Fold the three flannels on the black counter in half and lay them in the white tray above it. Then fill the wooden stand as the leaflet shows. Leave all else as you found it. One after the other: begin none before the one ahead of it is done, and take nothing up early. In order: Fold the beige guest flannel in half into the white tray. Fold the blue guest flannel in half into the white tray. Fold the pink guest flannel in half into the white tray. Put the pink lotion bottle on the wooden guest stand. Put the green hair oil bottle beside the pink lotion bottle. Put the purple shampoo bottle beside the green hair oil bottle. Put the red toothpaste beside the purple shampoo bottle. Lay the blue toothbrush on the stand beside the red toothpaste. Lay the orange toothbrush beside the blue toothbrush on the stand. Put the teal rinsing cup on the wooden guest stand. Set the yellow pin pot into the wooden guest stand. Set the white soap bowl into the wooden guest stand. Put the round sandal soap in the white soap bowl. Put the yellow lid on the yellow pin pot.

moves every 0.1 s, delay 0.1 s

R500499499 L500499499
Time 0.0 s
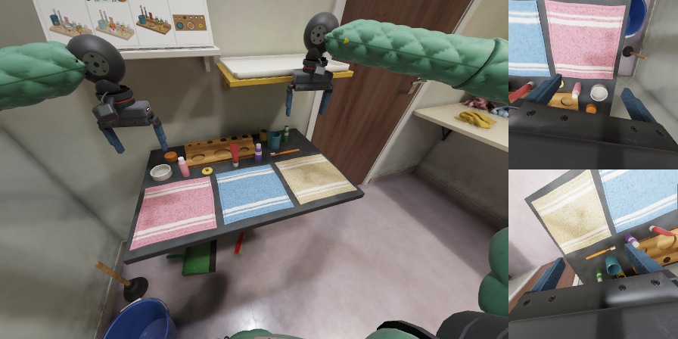C541 R544562393500600500401500489110e653526331 L420571351500600499401500488110e318534280 E493540

E505490
E519465
E538431
E556399
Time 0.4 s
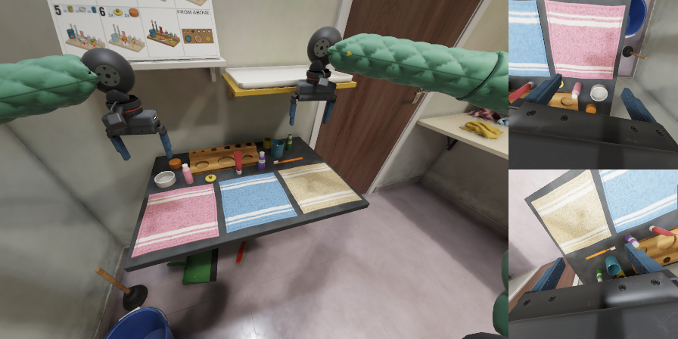C537 R550564390500600500400500493110e656527324 L425573354500600499400500492110e320536286 E496536

E567380
E568378
E558394
E541425
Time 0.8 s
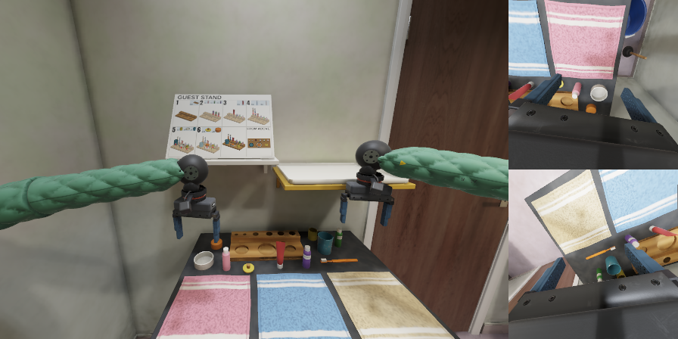C509 R592575370500600500402500519110e676539278 L461584368500600499402500519110e342547331 E511509

hold
hold
hold
hold
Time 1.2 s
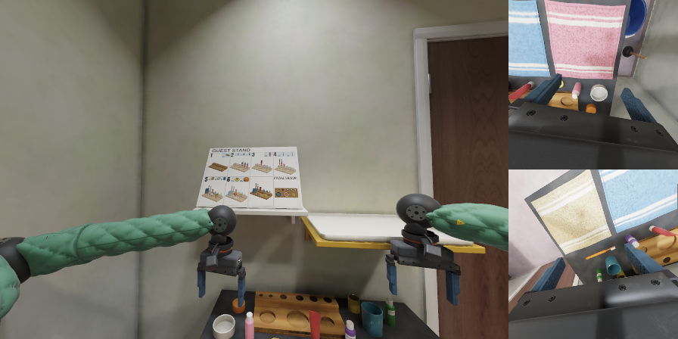C498 R606580361500600500404500530110e681543261 L476589373500600499404500529110e354552348 E517497

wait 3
E491504
E470513
E438527
E404542
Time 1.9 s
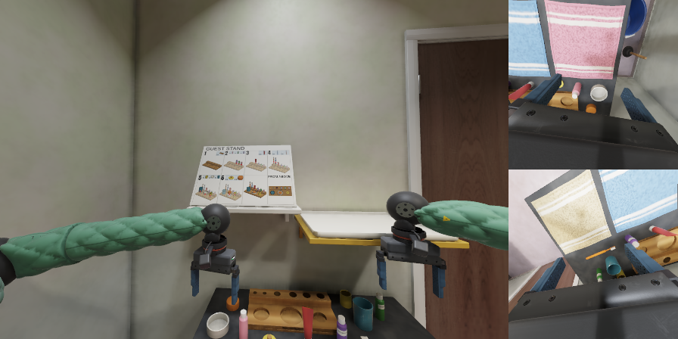C499 R598579367500600500403500524110e679543271 L468588371500600499403500524110e347551339 E514499

E375554
E358562
E351565
E358562
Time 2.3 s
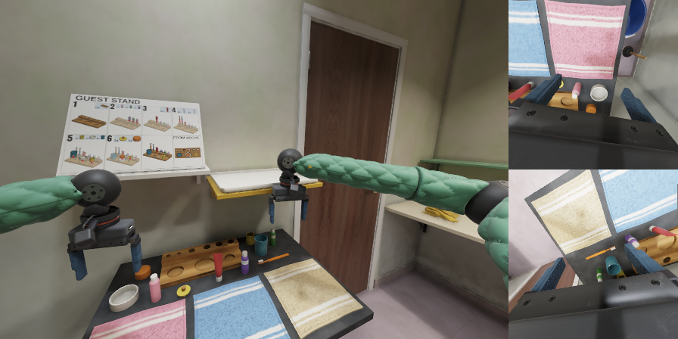C512 R517574396500600500404500473110e634538353 L401583335500600499404500473110e312546249 E484511

L501498499 E377554
E406541
E442525
hold
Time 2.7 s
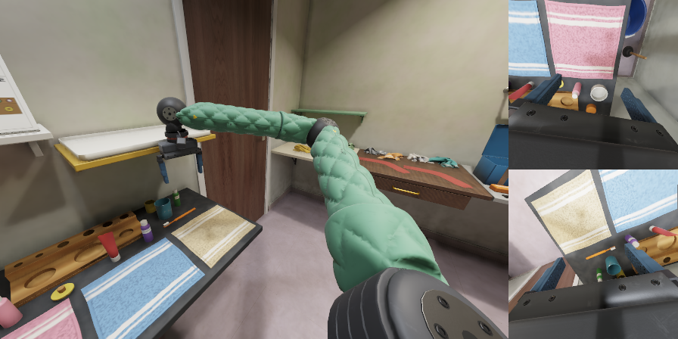C525 R432569383500600500429500430110e556532402 L361578274500600500429500429110e325541155 E455524

hold
hold
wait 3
E501500
E514502
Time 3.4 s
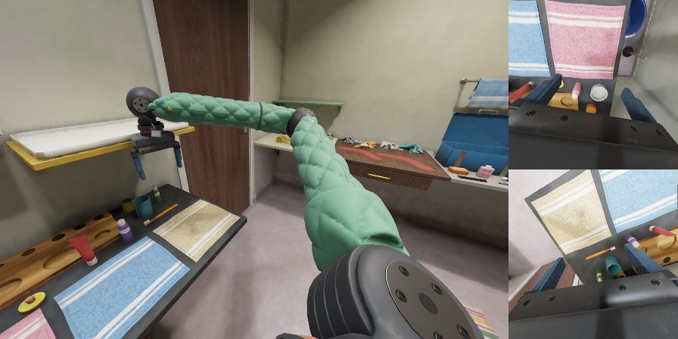C526 R422568379500600500434500425110e544532405 L358577265500600500434500425110e330540143 E451526

E540506
E575511
E607516
E632519
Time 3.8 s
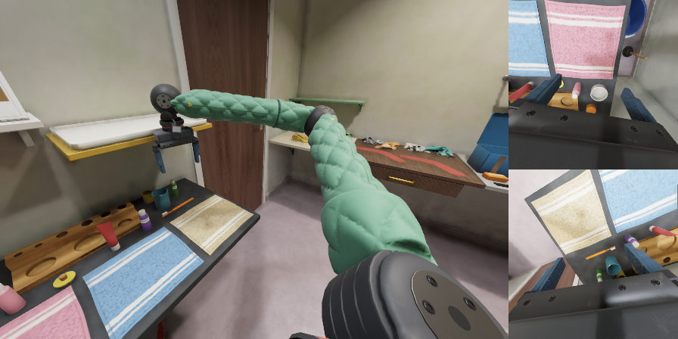C527 R443568388500600500425500434110e567531398 L364577283500600500425500434110e320540166 E459527

E644521
E643520
E626518
E597514
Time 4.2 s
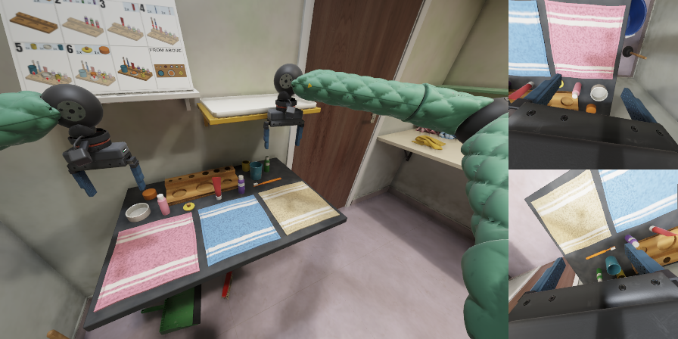C532 R539566393500600500401500486110e649529335 L416575347500600499401500485110e316538273 E492532

E561509
hold
hold
hold
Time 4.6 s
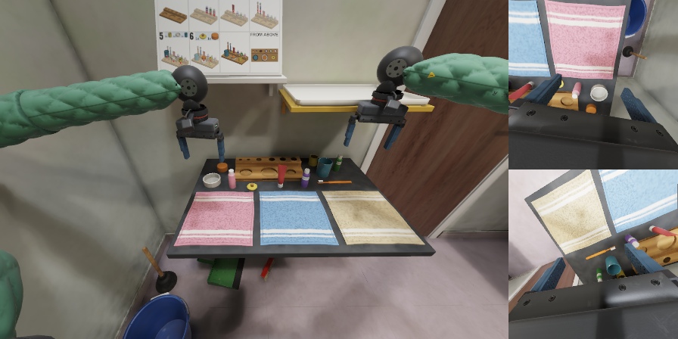C535 R591565371500600500402500519110e676528280 L461574368500600499402500519110e341537331 E511534

hold
hold
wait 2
B497494503
B493484508
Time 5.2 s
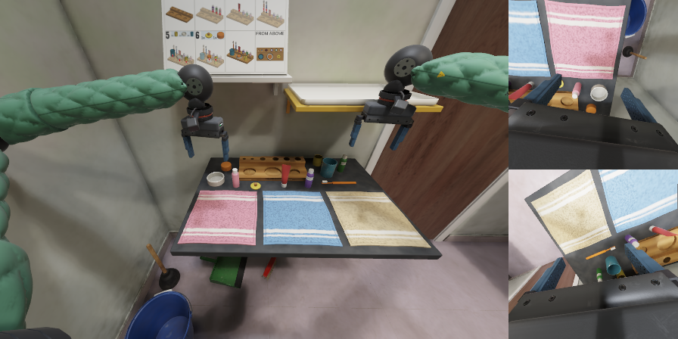C535 R593565370500600500402500520110e678528277 L462574369500600499402500520110e343536333 E512534

R502498497 B487472514
B482461520
B478451524
B476444528
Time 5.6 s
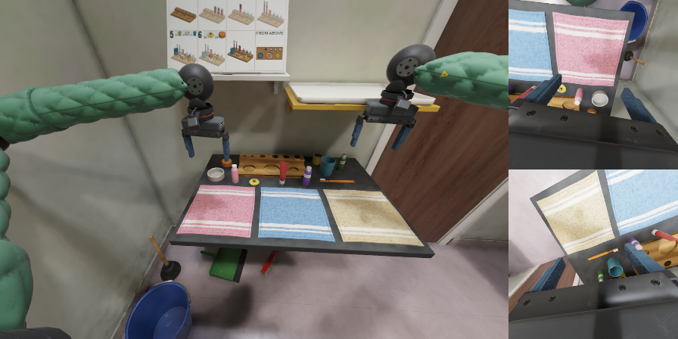C535 R594564369500600500402500520110e677528276 L463574368500600499402500520110e343536336 E512534

B475442529
B474441530
B475444528
B477449525
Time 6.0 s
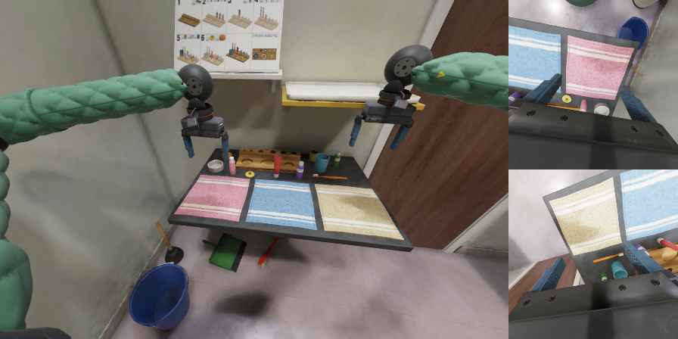C535 R593564370500600500402500520110e675528277 L462574369500600499402500520110e341537337 E512534

B481458520
B486469515
B491481509
hold
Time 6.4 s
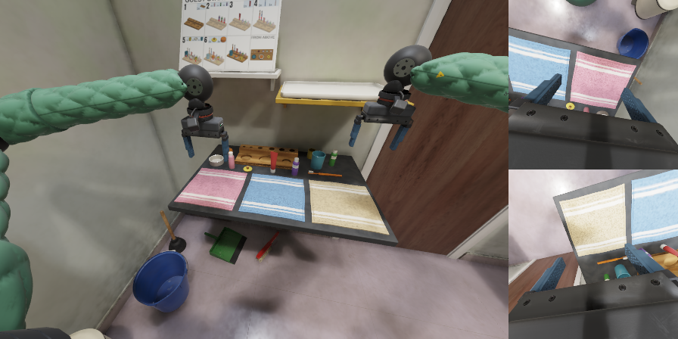C535 R593565371500600500402500520110e675528279 L462573370500600500402500520110e341537335 E511534

hold
hold
hold
hold
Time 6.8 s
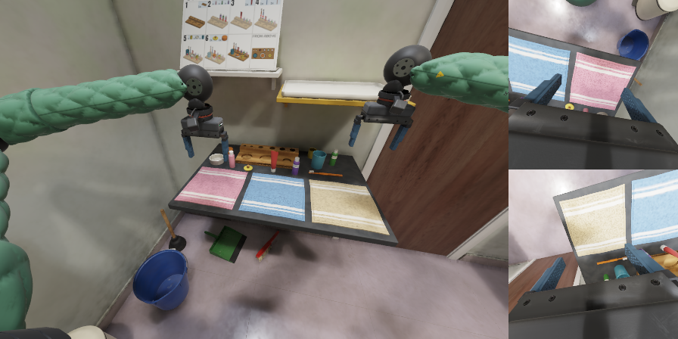C535 R593564370500600500402500520110e677528277 L462574369500600499402500520110e343537333 E512534

R501499498 L501498498
hold
Re498500505 L499500500e502500503
R499499499e499497505 Le502497503
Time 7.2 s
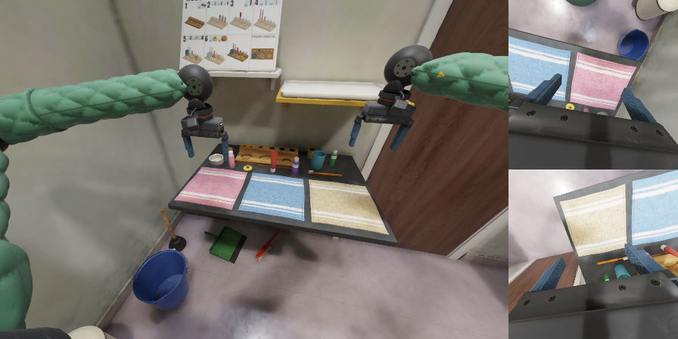C535 R593565370500600500402500520110e677528277 L462574369500600499402500520110e343537333 E512534

Re499496505
Re499496505 Le502495503
Re499495505 Le502495503
Re499493505 Le502493504
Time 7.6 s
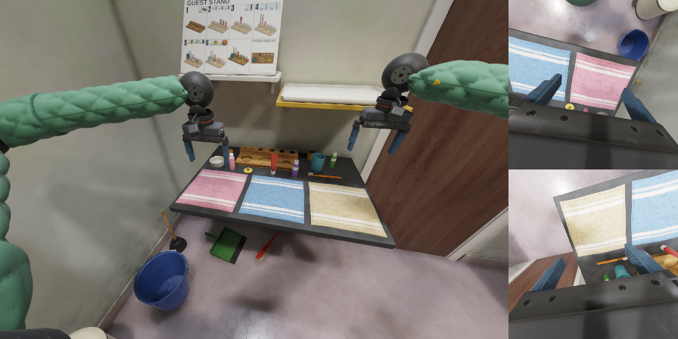C535 R593569370500600500402500520110e677530277 L462578369500600499402500520110e342539333 E512534

R500499499e499491505 Le502491504
Re499491505 L500500499e502490503
Re499491505 L500500498e502491503
Re500491505 Le502490503
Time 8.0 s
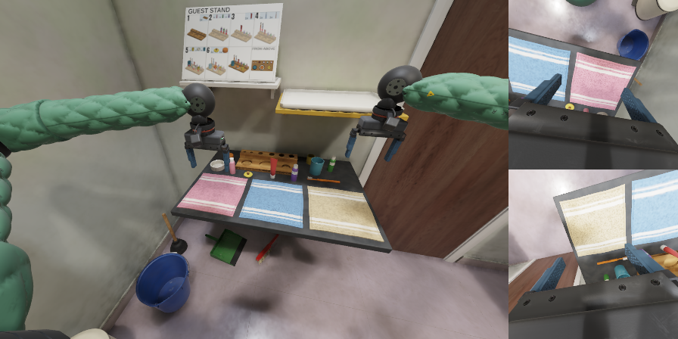C535 R593576370500600500402500520110e678533277 L462585369500600499402500520110e342541333 E512534

Re500490505 Le502489504
Re500488505 Le502488504
Re499487505 Le502487504
Re499488505 Le502487504
